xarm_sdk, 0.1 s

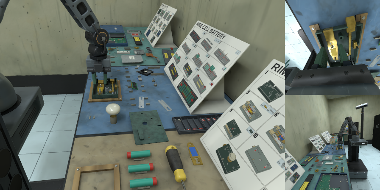R 279 -316 846, 0 1 -100, -1 -100 -1, 33. Base. Camera -488 -370 1225, 85 -15 -51, -15 -99 4
arm.set_servo_cartesian([279.4, -315.6, 845.6, -179.6, -0.1, -0.8])
arm.set_gripper_position(302)
base.move(0.0, 0.0, 0.0)

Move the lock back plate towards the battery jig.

arm.set_servo_cartesian([279.5, -315.7, 859.7, -179.6, -0.1, -0.8])
